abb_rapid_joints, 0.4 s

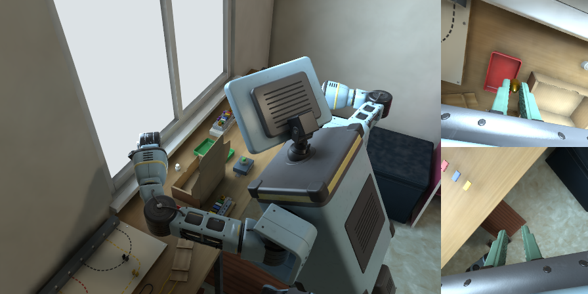R joints 113 105 -88 119 89 -85 42, 322 -537 869, 0 -1 -100, -46 -89 0, 25. L joints 122 25 -86 72 91 -96 58, 612 162 935, -1 0 -100, 20 -98 0, 18. Torso joints 366. Base. Camera -113 770 1941, 43 -61 -67, -82 -57 -1
T_ROB_R: MoveAbsJ [112.8,104.5,-87.9,118.6,88.9,-84.8,41.8], vmax, fine, tool0;
T_ROB_R: g_MoveTo 25.4;
T_ROB_L: MoveAbsJ [122.5,25.0,-85.9,72.0,91.1,-96.3,58.5], vmax, fine, tool0;
T_ROB_L: g_MoveTo 17.8;
Set_torso [366.2];
Set_base [0.0,0.0,0.0];

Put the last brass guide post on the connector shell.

T_ROB_R: MoveAbsJ [110.7,107.1,-86.6,102.0,91.1,-83.5,29.6], vmax, fine, tool0;
T_ROB_L: MoveAbsJ [122.6,24.9,-85.8,71.9,91.2,-96.4,58.4], vmax, fine, tool0;
T_ROB_L: g_MoveTo 0.0;
Set_torso [365.3];
Set_base [-0.1,-0.1,0.0];
